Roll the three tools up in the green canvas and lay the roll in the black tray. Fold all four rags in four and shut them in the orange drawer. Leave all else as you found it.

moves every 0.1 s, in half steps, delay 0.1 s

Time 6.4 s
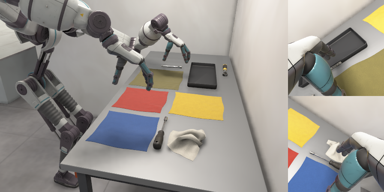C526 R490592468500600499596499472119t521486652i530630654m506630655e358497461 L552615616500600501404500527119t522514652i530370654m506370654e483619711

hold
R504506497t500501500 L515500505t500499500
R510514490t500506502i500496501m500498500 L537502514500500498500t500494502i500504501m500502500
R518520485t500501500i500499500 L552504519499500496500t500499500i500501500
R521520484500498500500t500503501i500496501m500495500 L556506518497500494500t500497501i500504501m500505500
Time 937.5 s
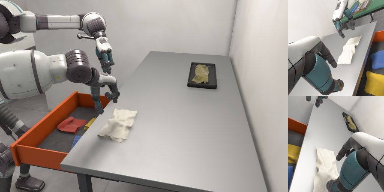C526 R465616465509599508555489583042t521515653i521601655m509554593e341567405 L454605541512598482453521585023t521472653i523412655m509446593e400568681

R518524519491472506500t500498500i500501500 L500494531505520505500
R518524521491472506500t500499500 L500496520503512504500
R518524521493472505500t500499500i500502500e552500541
R518524523493472505500t500499500
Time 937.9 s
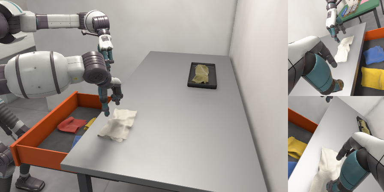C526 R469620469504600503537495593044t522514653i521602655m509554593e352569413 L453604546507598484462518591023t521472653i523412655m509446593e398566684

R518524521493474505500
R511516514495484505500
hold
hold
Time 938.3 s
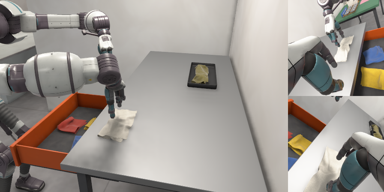C526 R472625472500600500523500597045t521513653i521603655m509554593e362570421 L454604547507598484462517591023t521472653i523412655m509446593e398566684

R498498500
R500502500
R504516501
R504528501
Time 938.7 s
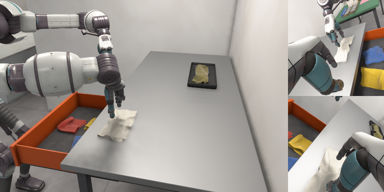C526 R472625472500600500523500597045t521513653i521603655m509554593e362569421 L453604546507598484462517591023t521472653i523412655m509446593e398566684

R504534499
R504532497
R504530499
R502528500e503506504
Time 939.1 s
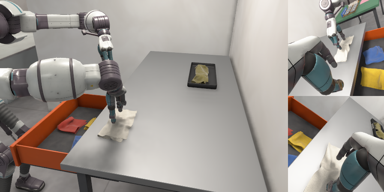C526 R473631472500600500523500597045t521513653i521603655m509554593e362573422 L453604546507598484462517591023t521472653i523412655m509446593e398567684

R502524500
R502520500
R500518500
R500518500
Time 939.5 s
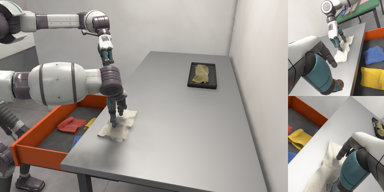C526 R473636472500600500523500597045t521513653i521603655m509554593e363574423 L453604546507598484462517591023t521472653i523412655m509446593e398566684

R500516500
R500514500
R500510500
R500508500
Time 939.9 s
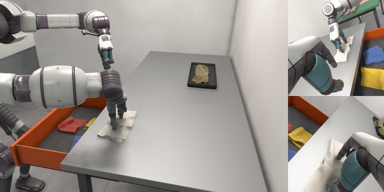C526 R473639472500600500523500597046t521513653i521603655m509554593e363576424 L453604546507598484462517591023t521472653i523412655m509446593e398566684

R500510500
hold
hold
R500510502t500502500i500499500
R501510504t500504500i500496500
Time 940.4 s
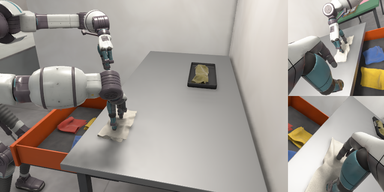C526 R473639472500600500523500597046t521513653i521603655m509554593e363577424 L453604546507598484462518591023t521472653i523412655m509446593e398566684

Rt500514499i501487499m500500497
R501510504t501523498i502479498m500499496
R501510504t502525496i503476496m500499496
Rt502521496i503480496m500500496
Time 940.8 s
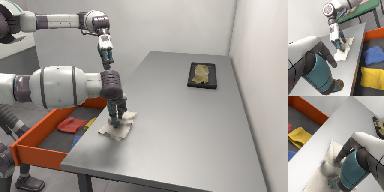C526 R473640473500600500523500597021t522529652i522587653m509554590e363577424 L453604547507598484462518591023t521472653i523412655m509446593e398566684

R500508502t500509498i501492499m500500496
R501506504t500501500i500500501
R501504504t499494502i499506502m500499500
R501504504t499490503i498510503m500500503
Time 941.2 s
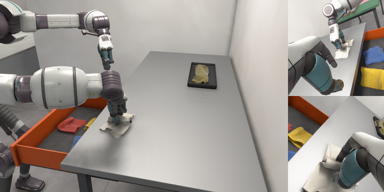C526 R473640474500600500523500597002t523542650i524574651m509554585e363577424 L453604546507598484462517591023t521472653i523412655m509446593e398566684

R501506504t499487503i498514503m499501505
R501506504t499491502i498510503m499502505
R501508504t500493501i499508502m500500503
R501510504t500499501m500500503
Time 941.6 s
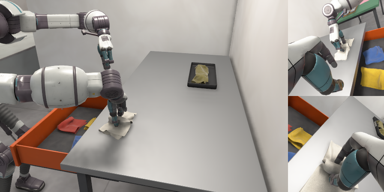C526 R473639474500600500523500597019t521530653i523584654m508555591e363577424 L453604546507598484462518591023t521472653i523412655m509446593e398566684

R501510504t500503500i500502500
R501510504t500510499i500495500m500500499
R501510504t501517496i501487497m500500496
R501510504t502523494i503480495
